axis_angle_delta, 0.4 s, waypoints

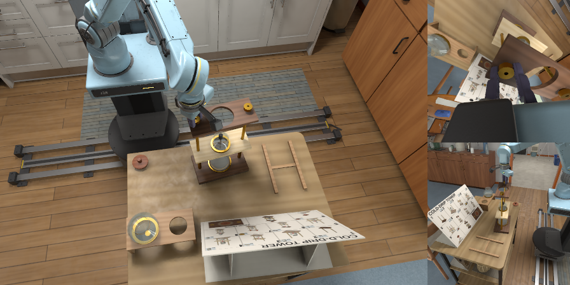R 544 291 1067, -1 0 -100, -74 67 0, 23. Base. Camera 1002 275 1742, -49 8 -87, 15 99 0

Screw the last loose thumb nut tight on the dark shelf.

position: -0.7 -0.5 -0.2; rotation: 0.00 0.00 -1.00 40.5; gripper: 1.3
base: 0.0 0.1 0.0
